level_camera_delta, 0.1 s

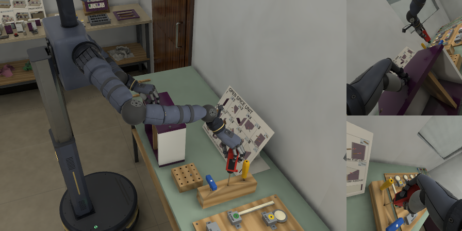R 260 976 947, 6 99 -11, 89 -11 -44, 20, tips -1 29 122, 21 48 119, 6 79 128, -9 85 122, -30 67 110. L -87 966 1286, 48 86 -15, -81 51 28, 0, tips 14 -48 121, 24 -48 125, 7 -55 127, -10 -41 63, -21 -40 57. Base. Camera 2086, 0 63 78, 100 -1 0

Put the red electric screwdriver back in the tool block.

R502505501500500500485t505525492i500501500m500477494r500498500l504498499 L501514503501499503500t502501501i498504498m500509496r500500500l500500500 B500500500
